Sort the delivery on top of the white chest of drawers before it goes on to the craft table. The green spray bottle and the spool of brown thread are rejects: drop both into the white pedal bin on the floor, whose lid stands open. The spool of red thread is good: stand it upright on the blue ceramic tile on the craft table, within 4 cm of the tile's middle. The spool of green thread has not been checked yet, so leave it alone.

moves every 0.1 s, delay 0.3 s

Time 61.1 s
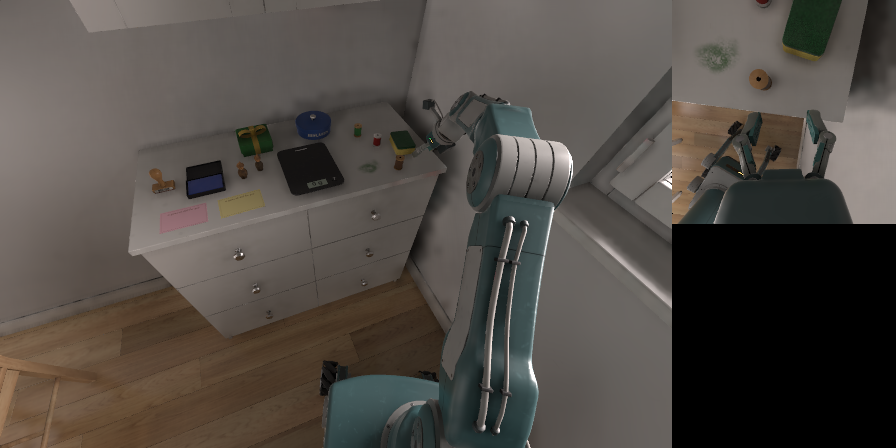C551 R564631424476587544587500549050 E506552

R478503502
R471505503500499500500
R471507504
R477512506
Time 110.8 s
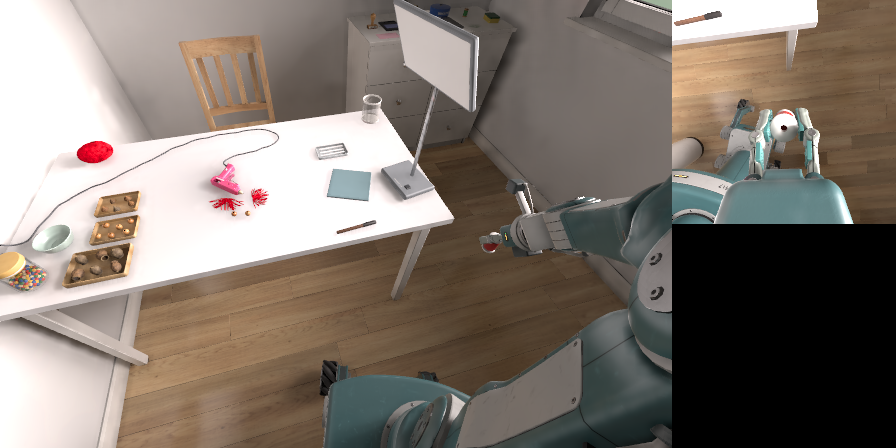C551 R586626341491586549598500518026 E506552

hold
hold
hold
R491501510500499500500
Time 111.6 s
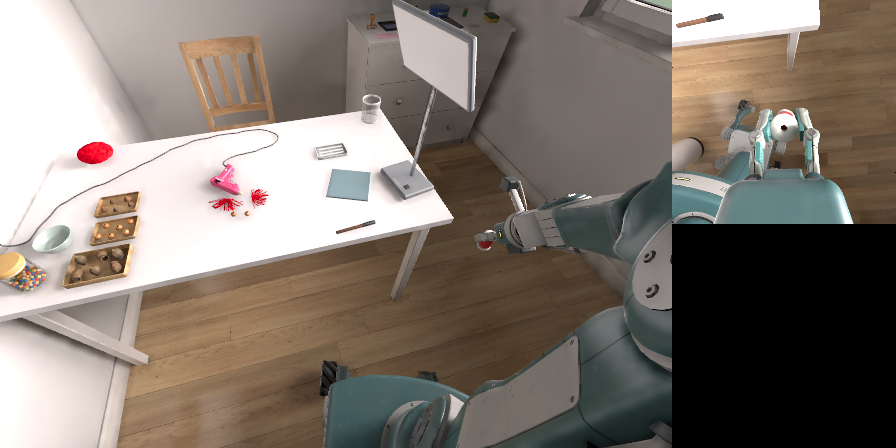C551 R583627345491587549598500519026 E506552

R465510540500494500500
R465510541501494501500
R465509540501495501500
R465509540501495500500
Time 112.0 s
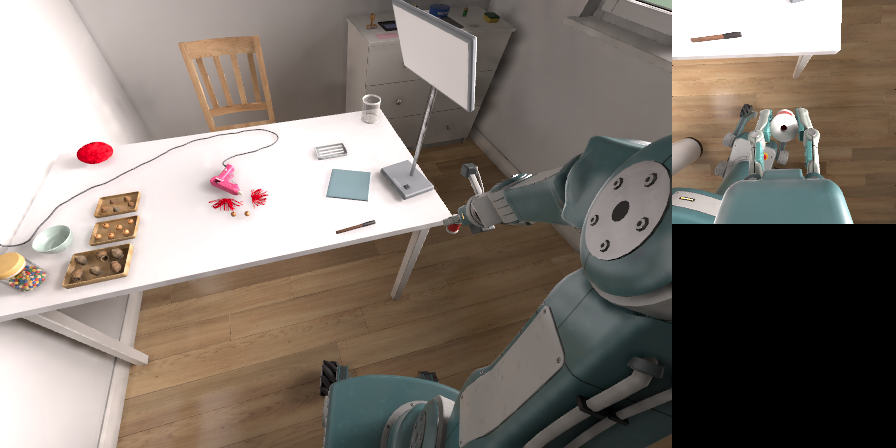C551 R569632360487587548596499527026 E506552

R465509540500494500500
R465509541500494501500
R465509540501494501500
R466509540501494500500
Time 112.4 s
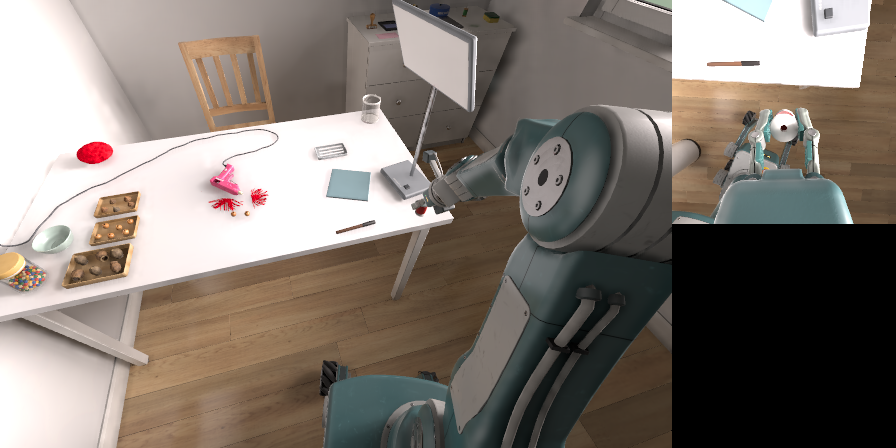C551 R554637378483587547594499535026 E506552

R466509540501495500500
R466509540500495500500
R466510540500495500500
R467511541501495501500
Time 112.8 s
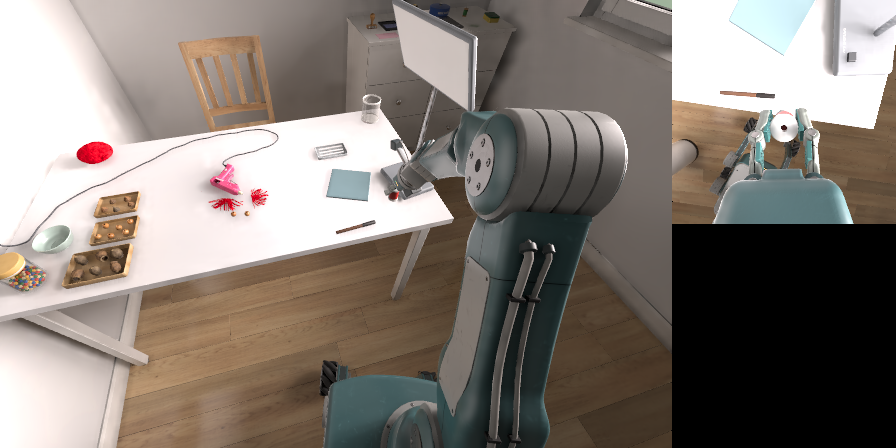C551 R538642396479587545590500543026 E506552

R468512542501495501500
R472514544501495500500
R475517544501496500500
R480520543500497501500
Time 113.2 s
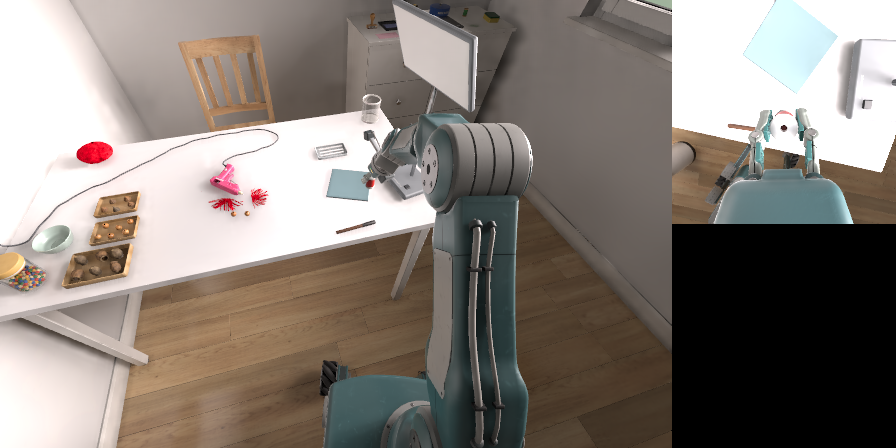C551 R523647414475587543587500549026 E506552

R486522542
R492521535
R496516526501500500500
R500509514
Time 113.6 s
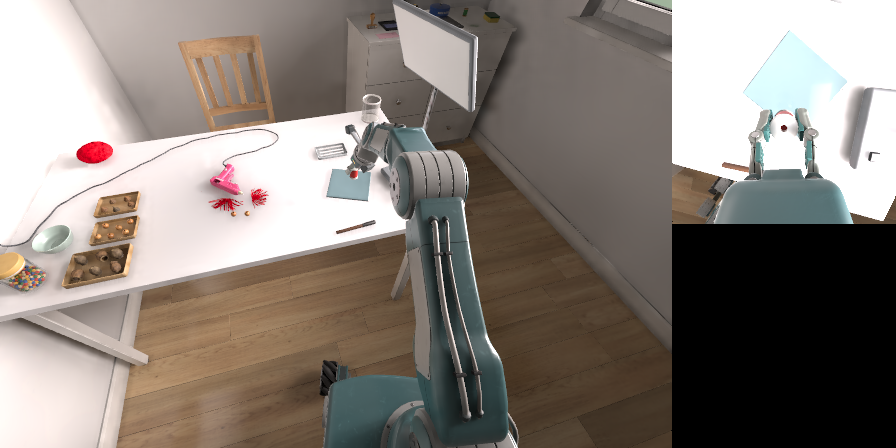C551 R513656433473587541584500554026 E506552

R501502504
hold
hold
R501509499
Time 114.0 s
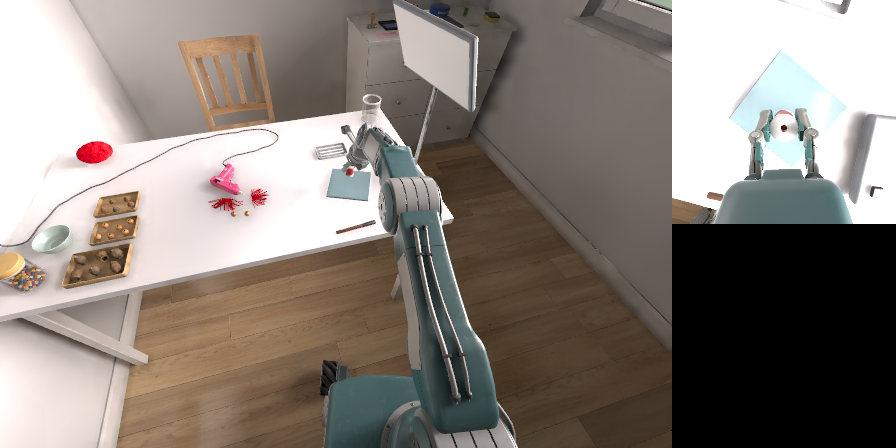C551 R511662442473587541584500555026 E506552

R501520500
R501524500
R500519500501500500500
R500514500
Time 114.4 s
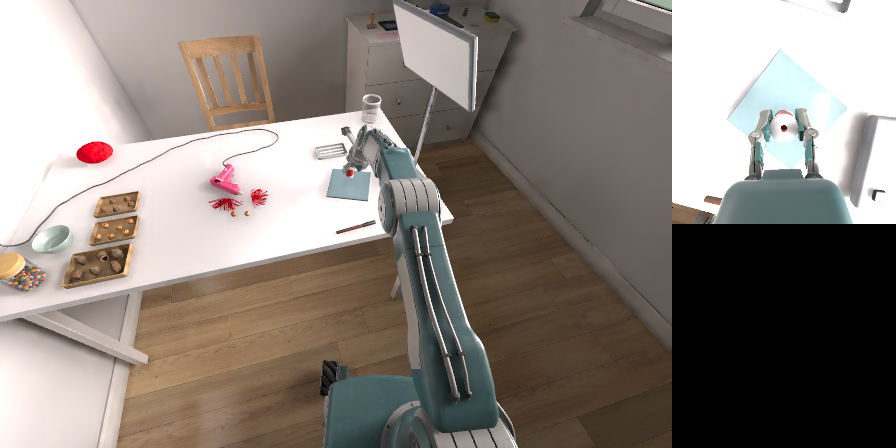C551 R511665442473587541584500555026 E506552

R501509499501500500526
R501503499
hold
hold
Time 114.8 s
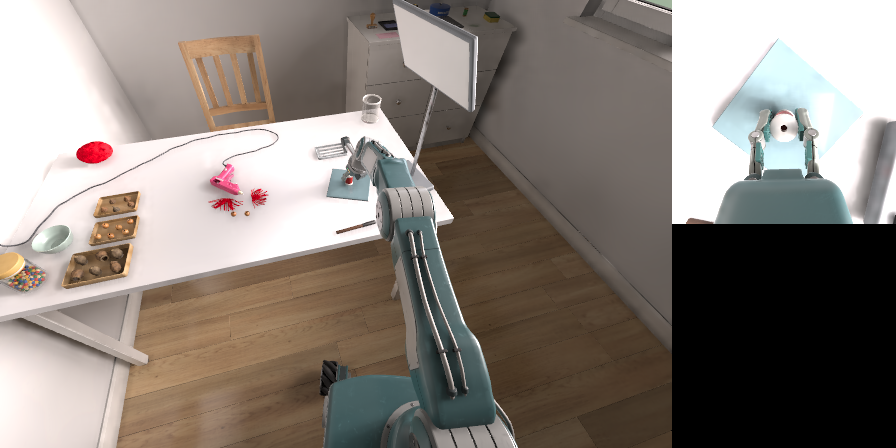C551 R511674443473587542584500555026 E506552

hold
hold
hold
hold
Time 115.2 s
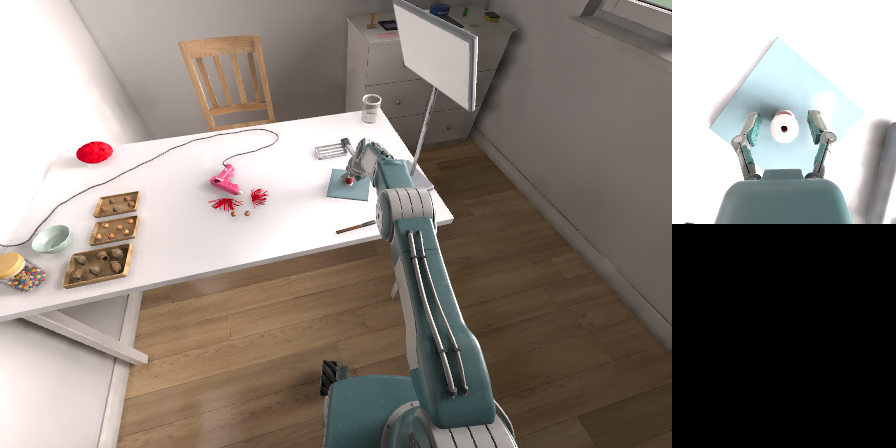C551 R511675443473586542584499554052 E506552

R504488493
R508477488499500501500
R510468485
R510467482
R510464477
R510464472
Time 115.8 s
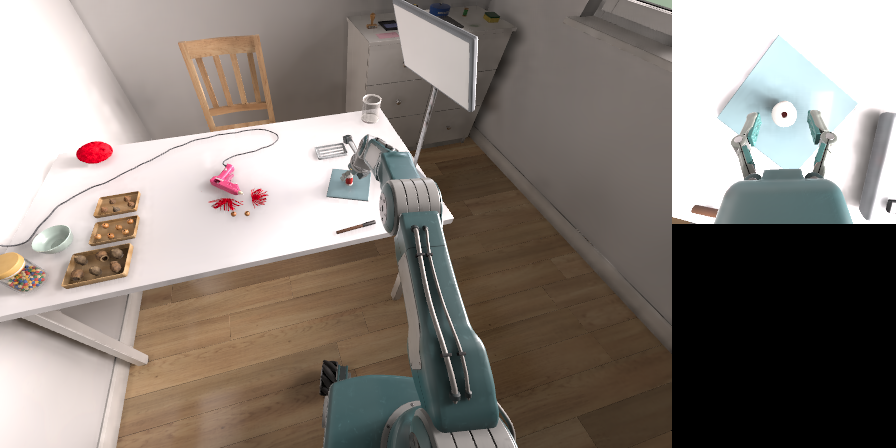C551 R513669440472586542584500554052 E506552

R509464466
R507465463
R505471468
R504479476
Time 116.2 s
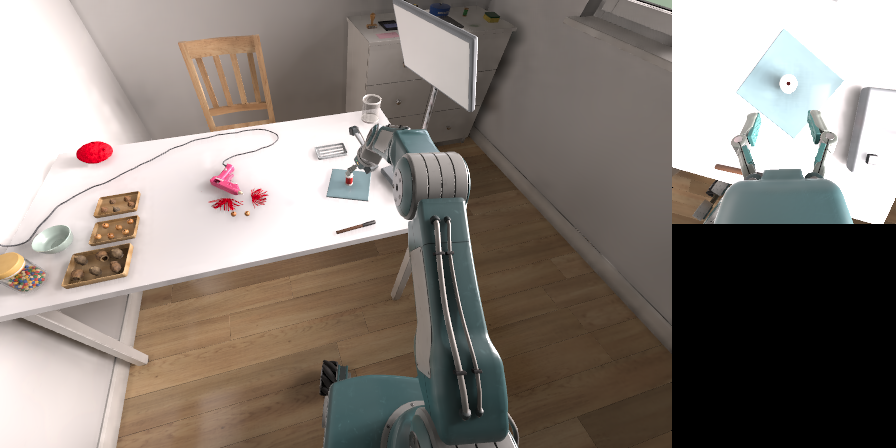C551 R517654429472586542584500554052 E506552

R502489488
R501495496
hold
hold
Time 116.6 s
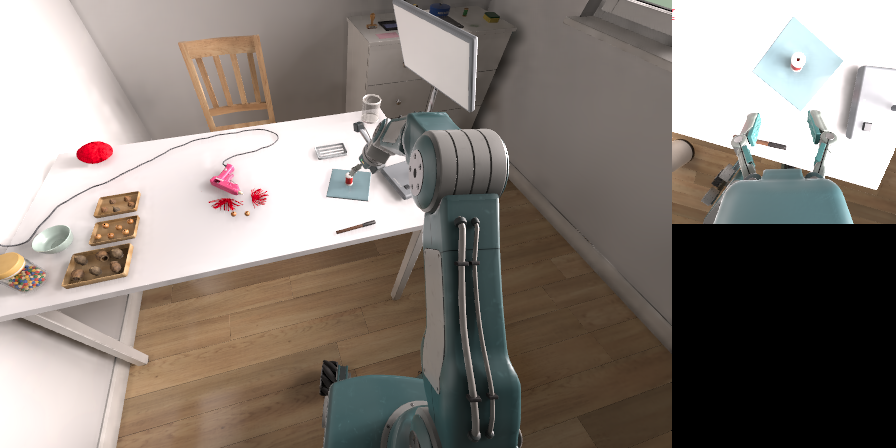C551 R518644418472586542584500554052 E506552

hold
hold
hold
hold
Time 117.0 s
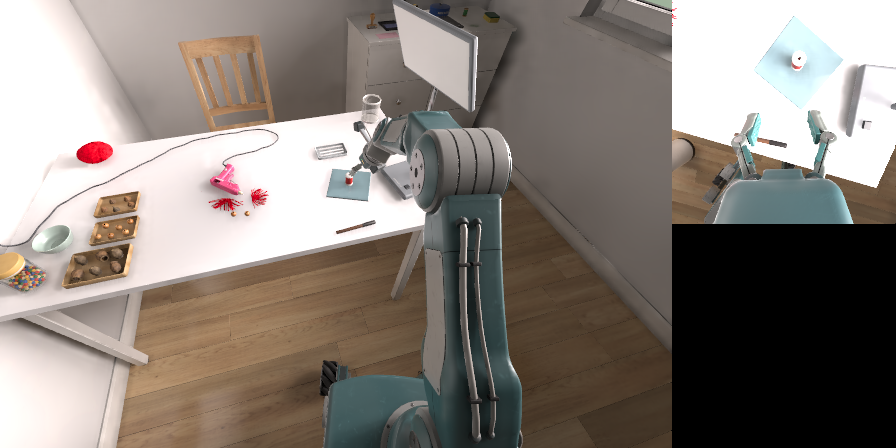C551 R518643417472587542584501554052 E506552

hold
hold
hold
hold
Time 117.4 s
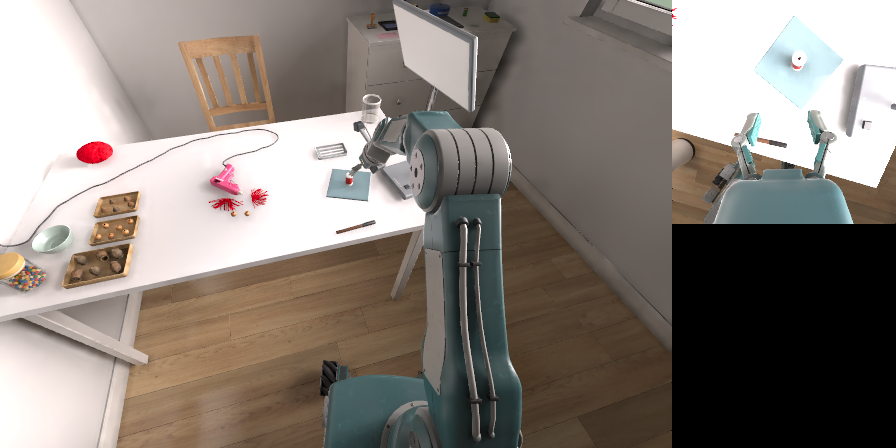C551 R518643417472587542584501554052 E506552

done
